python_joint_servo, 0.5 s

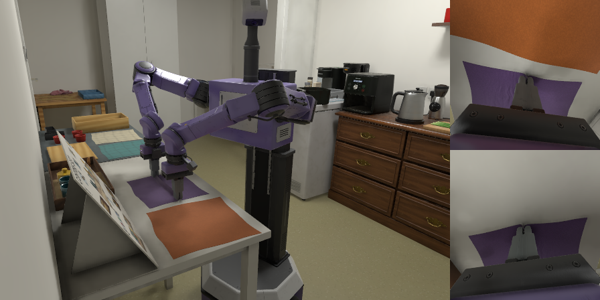R joints 125 50 40 126 -65 -71 11, 401 -207 16, 0 0 -100, -96 29 0, 2. L joints 108 14 59 96 -53 -75 -14, 467 12 16, 0 0 -100, 96 -29 0, 2. Torso joints 658. Base. Camera 1108 788 503, -72 -63 -31, -66 75 1
right.servo_j([2.179, 0.874, 0.692, 2.195, -1.128, -1.232, 0.185])
right.gripper.move(0.002)
left.servo_j([1.881, 0.251, 1.036, 1.667, -0.920, -1.303, -0.237])
left.gripper.move(0.002)
torso.move(0.658)
base.move(0.000, 0.000, 0.000)

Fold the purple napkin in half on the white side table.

right.servo_j([2.196, 0.876, 0.692, 2.201, -1.109, -1.243, 0.185])
right.gripper.move(0.001)
left.servo_j([1.895, 0.253, 1.040, 1.672, -0.905, -1.312, -0.236])
left.gripper.move(0.003)
